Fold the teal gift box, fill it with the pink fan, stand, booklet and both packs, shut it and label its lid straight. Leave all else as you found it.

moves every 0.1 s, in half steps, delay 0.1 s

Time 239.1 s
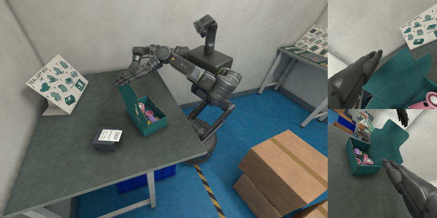C543 R450653496495597475481474405029t556604574i527643597m504654602r482645598l460623586e482635600 L462611419470595496589530534030t555396574i526357597m505347602r482355598l460377585e565594390

R498484486492518474500 L504520500
R495472473483536447500 L504542500
R492466465478546434500 L506550501
R494468466478546434500 L510540503e508512488
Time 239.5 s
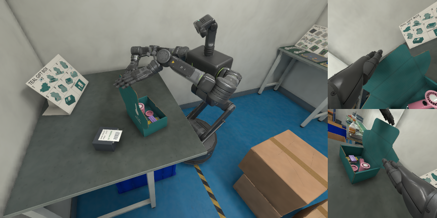C543 R449648491517592465455475414029t556604574i527643597m504654602r482645598l460623586e480637597 L462618419470595496589530534030t555396574i526357597m505347602r482355598l460377585e565598389

R496468467478546434500 L516526508
R498470468478548434500 L522514510
R498470468478548434500 L523510513t499500500
R498472468478546434500 L521510512t499500501
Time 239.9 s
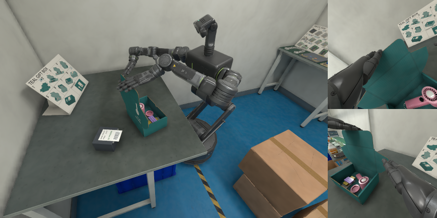C543 R449642483541571442422494437029t556604574i527643597m504654602r482645598l460623586e478638594 L465622421469595496589531534029t555396573i526357597m505347602r482355598l460377585e567598387

R499472466478546434500 L520514510501500498500
R499474464480546435500 L520516510t500501503
R494472457480546435500 L520520510t499501503
R484474446479544437500 L518524509t501502504
